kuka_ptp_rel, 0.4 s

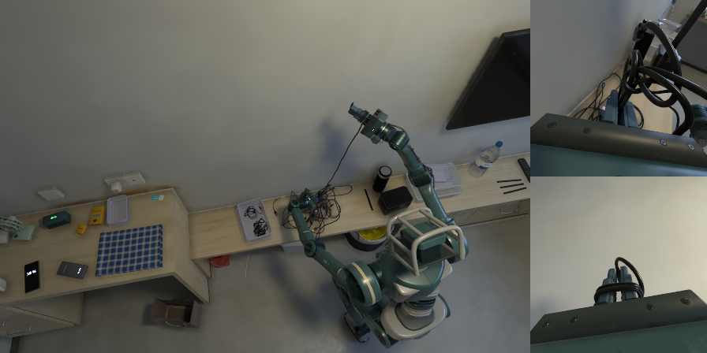R joints 115 0 -34 58 37 -54 -58, 568 24 933, 83 50 25, -14 -25 96, 9. L joints 55 14 -44 30 113 -71 -96, 620 71 150, 12 -91 -39, -99 -14 1, 6. Torso joints 182. Base. Camera -151 631 1998, 48 -15 -86, -40 -91 -7

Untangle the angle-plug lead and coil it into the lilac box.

R: PTP_REL {A1 -0.33, A2 1.15, A3 0.51, A4 1.45, A5 0.42, A6 -0.59, A7 -0.11}
R: GRIP(0.0)
L: PTP_REL {A1 -0.65, A2 0.26, A3 0.12, A4 0.81, A5 -0.08, A6 0.61, A7 0.19}
L: GRIP(0.0)
